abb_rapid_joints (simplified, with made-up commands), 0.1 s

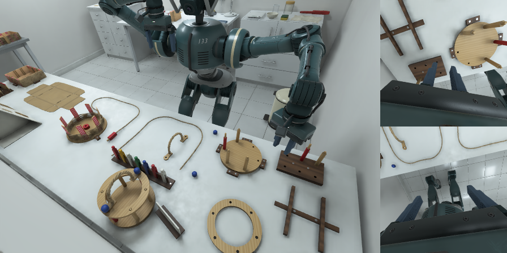R joints 140 28 -90 107 -41 98 -97, 281 -66 1105, 0 0 -100, 0 -100 0, 110. L joints -45 121 34 70 116 -83 -32, 482 512 918, 1 -1 -100, -51 -86 0, 32. Torso joints 264. Base. Camera 955 458 1407, -61 -38 -69, -47 88 -7
T_ROB_R: MoveAbsJ [140.0,28.1,-90.2,107.4,-40.5,97.9,-97.0], v10, fine, tool0;
T_ROB_R: g_MoveTo 110.0;
T_ROB_L: MoveAbsJ [-44.7,121.3,33.7,69.9,116.2,-83.4,-32.0], v10, fine, tool0;
T_ROB_L: g_MoveTo 31.7;
Set_torso [264.2];
Set_base [0.0,0.0,0.0];

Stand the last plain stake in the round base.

T_ROB_L: MoveAbsJ [-41.2,116.4,31.6,67.4,113.1,-86.0,-38.0], v300, fine, tool0;
Set_base [-0.1,0.0,0.0];
